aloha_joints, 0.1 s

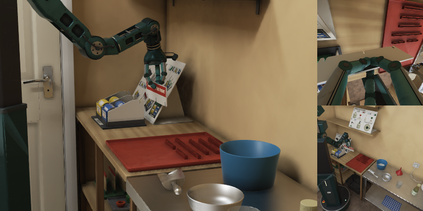R joints 28 39 74 11 -94 130, 524 -265 193, -25 -25 -94, -89 -33 32, 0, tips 0 -7 152, 6 4 152, -10 6 153. Torso joints 821. Base. Camera -1314 -1400 587, 83 51 -22, 52 -85 1
[0.486, 0.677, 1.295, 0.198, -1.632, 2.277, 0.00, 0.000, -0.007, 0.152, 0.006, 0.004, 0.152, -0.010, 0.006, 0.153, 0.821, 0.000, 0.000, 0.000]

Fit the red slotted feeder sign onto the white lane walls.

[0.360, 0.702, 1.304, 0.152, -1.638, 2.393, 0.01, 0.000, 0.006, 0.145, -0.009, -0.005, 0.142, 0.009, -0.005, 0.141, 0.821, 0.000, 0.000, 0.000]
